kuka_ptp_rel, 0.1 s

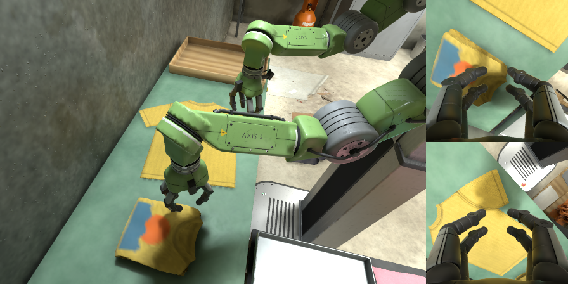R joints -32 -41 78 61 139 120 35, 358 -28 911, 0 0 -100, -72 70 0, 36, tips 18 -26 147, 18 26 146, -18 26 146, -18 -26 146. L joints 21 -19 57 63 45 -127 60, 441 336 906, 0 1 -100, -82 -58 0, 34, tips 18 25 147, 18 -25 147, -18 -25 147, -18 25 147. Torso joints 815. Base. Camera 343 601 1455, 11 -64 -76, -97 -25 7

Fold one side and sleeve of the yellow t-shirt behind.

R: PTP_REL {A1 0.28, A2 -1.04, A3 -0.27, A4 0.67, A5 0.60, A6 -1.07, A7 -1.98}
L: PTP_REL {A1 -2.44, A2 -1.69, A3 0.05, A4 1.27, A5 -0.83, A6 0.75, A7 -0.39}
L: GRIP(33.7)
